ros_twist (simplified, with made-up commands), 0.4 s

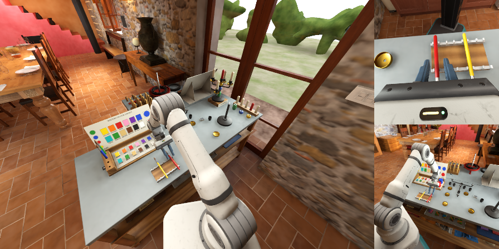R 462 179 53, -61 -36 -71, -50 86 0, 31. Base. Camera 6 138 745, 72 -11 -68, -15 -99 0

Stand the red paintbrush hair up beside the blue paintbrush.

twist: {linear: {x: -0.048, y: -0.031, z: -0.061}, angular: {x: 0.00, y: 0.00, z: -0.02}}
gripper: {position: 0.031}
cmd_vel: {linear: {x: 0.000, y: 0.000}, angular: {z: 0.000}}
